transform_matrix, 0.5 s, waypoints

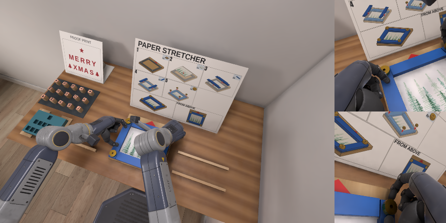R 484 -62 831, 0 0 -100, 92 -39 0, 15, tips 14 26 107, 22 67 108, 7 44 70, -10 40 63, -21 41 56. L 412 125 847, 0 -43 -90, -100 -1 1, 42, tips 16 -9 124, 15 -89 124, 7 -43 74, -10 -40 66, -21 -39 59. Base. Camera 261 -104 1470, 45 12 -88, 33 -94 4
right matrix: 0.386 0.923 -0.003 0.484 0.923 -0.386 0.000 -0.062 -0.001 -0.002 -1.000 0.831; gripper: 0.015; thumb: 0.014 0.026 0.107; index: 0.022 0.067 0.108; middle: 0.007 0.044 0.070; ring: -0.010 0.040 0.063; little: -0.021 0.041 0.056
left matrix: 0.016 -1.000 -0.004 0.412 -0.904 -0.013 -0.427 0.125 0.427 0.011 -0.904 0.847; gripper: 0.042; thumb: 0.016 -0.009 0.124; index: 0.015 -0.089 0.124; middle: 0.007 -0.043 0.074; ring: -0.010 -0.040 0.066; little: -0.021 -0.039 0.059
base: 0.000 0.000 0.000

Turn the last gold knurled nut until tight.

right matrix: 0.312 0.950 -0.003 0.486 0.950 -0.312 0.000 -0.061 -0.002 -0.003 -1.000 0.832; gripper: 0.019; thumb: 0.017 0.023 0.107; index: 0.017 0.070 0.107; middle: 0.007 0.043 0.074; ring: -0.010 0.040 0.066; little: -0.022 0.040 0.058
left matrix: 0.020 -1.000 -0.016 0.409 -0.905 -0.012 -0.425 0.124 0.424 0.023 -0.905 0.839; gripper: 0.040; thumb: 0.014 -0.009 0.123; index: 0.014 -0.086 0.124; little: -0.021 -0.038 0.059
